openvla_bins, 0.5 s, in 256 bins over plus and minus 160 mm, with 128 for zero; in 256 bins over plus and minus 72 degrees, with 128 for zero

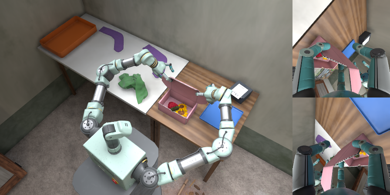R 362 -22 1418, -18 -4 98, -49 87 -5, 66, tips 0 -41 146, 36 20 147, -36 21 147. L 151 -142 1508, 66 42 62, 52 -85 3, 66, tips 0 41 147, 36 -20 147, -35 -21 147. Base. Camera 1345, -2 -58 -81

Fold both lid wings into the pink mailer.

124 135 128 129 132 156 118 128 128 128 128 129 128 128 128 128 123 135 128 115 118 105 119 128 128 128 128 128 128 128 128 128 128 128 128
